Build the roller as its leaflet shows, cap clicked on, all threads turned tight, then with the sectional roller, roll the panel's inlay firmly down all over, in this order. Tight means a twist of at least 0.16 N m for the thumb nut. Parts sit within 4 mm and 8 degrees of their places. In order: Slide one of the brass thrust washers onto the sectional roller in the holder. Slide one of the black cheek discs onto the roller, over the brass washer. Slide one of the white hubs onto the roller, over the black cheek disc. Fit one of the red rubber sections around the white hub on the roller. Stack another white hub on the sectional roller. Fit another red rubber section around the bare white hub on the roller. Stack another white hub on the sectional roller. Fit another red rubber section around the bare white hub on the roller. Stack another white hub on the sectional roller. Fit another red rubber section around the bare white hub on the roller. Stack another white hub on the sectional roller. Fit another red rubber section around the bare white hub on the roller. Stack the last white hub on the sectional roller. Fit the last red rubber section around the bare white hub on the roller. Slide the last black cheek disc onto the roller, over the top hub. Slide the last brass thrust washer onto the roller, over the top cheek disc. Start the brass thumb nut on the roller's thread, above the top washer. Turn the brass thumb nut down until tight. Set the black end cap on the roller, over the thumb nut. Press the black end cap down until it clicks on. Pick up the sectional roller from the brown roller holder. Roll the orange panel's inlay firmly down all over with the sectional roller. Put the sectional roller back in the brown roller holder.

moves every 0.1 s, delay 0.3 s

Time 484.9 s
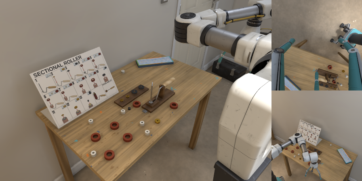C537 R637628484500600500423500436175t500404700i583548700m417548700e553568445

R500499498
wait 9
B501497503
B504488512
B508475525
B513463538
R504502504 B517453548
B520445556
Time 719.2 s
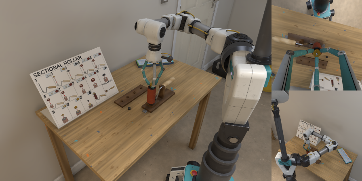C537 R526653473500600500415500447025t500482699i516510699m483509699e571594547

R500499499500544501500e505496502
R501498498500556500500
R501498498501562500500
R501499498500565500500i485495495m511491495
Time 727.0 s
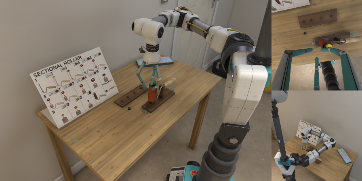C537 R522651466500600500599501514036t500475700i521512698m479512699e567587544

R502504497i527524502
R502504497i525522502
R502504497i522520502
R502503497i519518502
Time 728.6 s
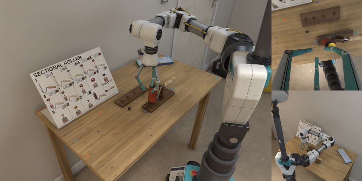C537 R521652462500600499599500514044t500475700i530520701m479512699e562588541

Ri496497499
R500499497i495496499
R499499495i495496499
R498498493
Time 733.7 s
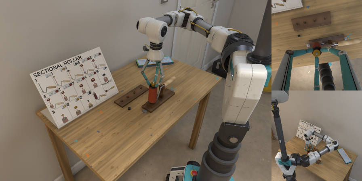C537 R527653476500600500599500514028t500480700i518510700m482510700e575589549

hold
Ri482489493m519489492
hold
hold
R500499499500505500500
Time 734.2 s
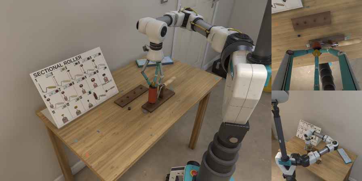C537 R527653476500600500599500514024t500482698i515509699m484509699e575589549

R500499499500510500500
R500499499500514500500
R500498499500515500500
R501498499501514500500
R501498499501513500500
R501499498500513500500i479493492m515487493
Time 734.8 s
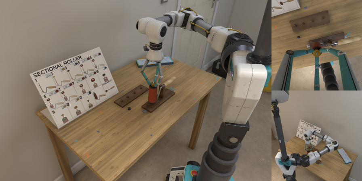C537 R527653476500600500600500505024t500482698i516508699m485510699e575589549

R501499498500513500500
R501499499500510500500i477495492m513485494
R501498499500507500500
R501498499500505500500t500514496i477496493m512483494
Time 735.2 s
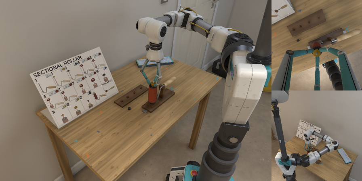C537 R527653476500600500599500489024t500482698i518506699m487511698e575589549

R501499499500499500500
Ri477497492m512481493
hold
Ri477498492m512481493
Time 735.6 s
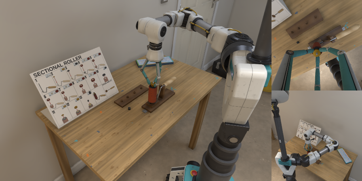C537 R527653476500600500598500479024t500482698i518506699m487512698e575589549

hold
R501499498500499500500t500513496i478500493m511481494
R501499498500494500500t500512496i479501494m509481494
R501499498500490500500t500508498i487498497m507490497
R501499498500491500500t500502499i496499499m503497499
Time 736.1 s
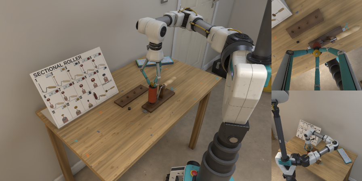C537 R527653476500600500598500482024t500481698i517506698m486511698e575590549

Rt500499500i501499500m501502500
Rt500499500i502499500m500502500
Rt500498500i502500500m499502500
Rt500498500i502501500m498502500
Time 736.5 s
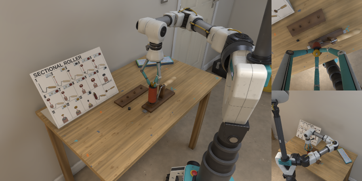C537 R527653476500600500600500491025t500481699i517508699m484510699e575590549

Rt500498500
Rm498501500
Rt500499500i501502500m497500500
Rt500498500i501503500
Rt500498501m497499501
hold
Ri500501500m499500500
hold
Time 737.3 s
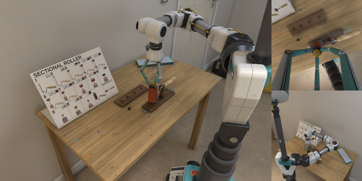C537 R527653476500600500600500492035t500476699i521511699m480513699e575590549

R500496499
R500488499
R497479498t500503500i498499500m502498500
R488474496500497500500t500505499i495498499m505497499
R477476493501493500500t500513496i484491495m516491495
R463492490501488500500t500502500i499499500m501499500
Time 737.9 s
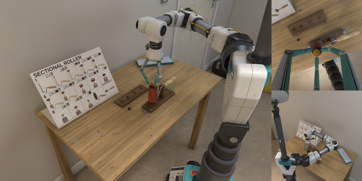C537 R527652476500600500600500492036t500475700i521512699m479513699e575589549

R455509487500484500500t500507498i492495498m508495498
R451523487500482500500t500494502i508505503m492504503e470510483
R451530488500482501500i505503502m495503502e472513483
R456536489500482502500e475514483
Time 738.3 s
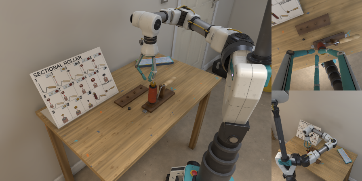C537 R518646474501600500600499501018t500483698i513507697m487507697e569586545

R463542490500482501500t500498501
R473549492500482501500
R482552494500482501500
R491549497500485502500
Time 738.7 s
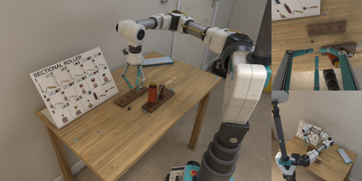C537 R503655470501600500598499520028t500479699i518510699m482510699e558590538

R497542498500490501500
R500531499500495501500
R501522499
R501513499
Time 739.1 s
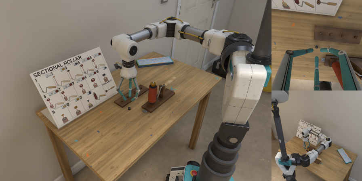C537 R495674468500600500591500542029t500479700i518510699m482510700e553598535

R501507499
R501503498
hold
hold
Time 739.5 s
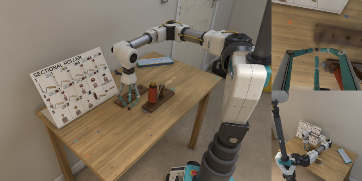C537 R495682468500600500590500545029t500479700i518510699m482510700e553603534

R501499499
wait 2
R500503499
R500507499
R500512499
R501514499
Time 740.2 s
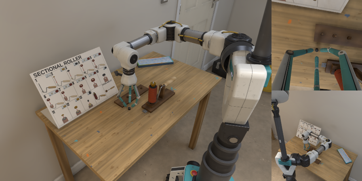C537 R495683468500600500590500544029t500479700i518510699m482510700e553603534

R501514499
R501512499
R500508499
R501504499
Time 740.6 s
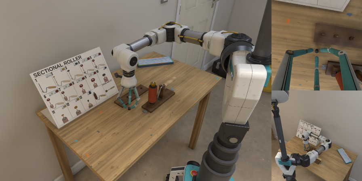C537 R495687468500600500590500544029t500479700i518510699m482510700e553605534

R501502499
R501500499
hold
Rt500503500i498499500m503499500
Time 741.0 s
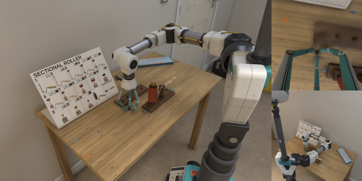C537 R495690468500600500590500544029t500479700i518510699m482510700e553607534

Rt500509500i493496500m507496500
Rt500501500i498499500m502499500
Rt500506498i493496498m507496498
Rt500507498i492495497m509495497
Rt500508498
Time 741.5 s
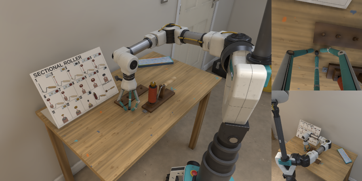C537 R495691468500600500590500544024t500482700i516509699m484509700e553607534

hold
Ri494497499
hold
Ri494497498
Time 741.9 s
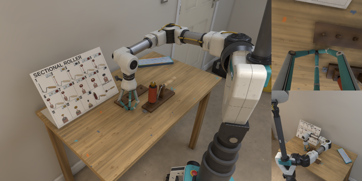C537 R495691468500600500590500544011t500488699i511506698m490506698e553607534

hold
hold
R501493499
R501485499
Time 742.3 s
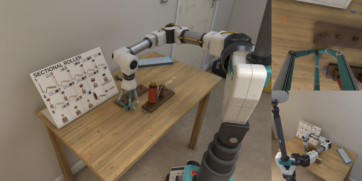C537 R495691468500600500590500544011t500488698i510506699m490506698e553607534

R501473499500499500500
R502464499500497500500
R506453500500493500500e505477506
R513446502500490500500e509473509
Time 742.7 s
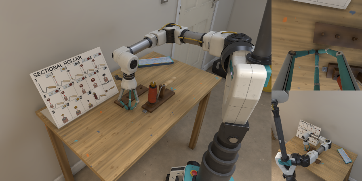C537 R495689468500600500590500544011t500488698i510506698m490506698e553606534

R522442504500488500500
R530444506500487499500
R535446507500486499500
R537448507500486499500
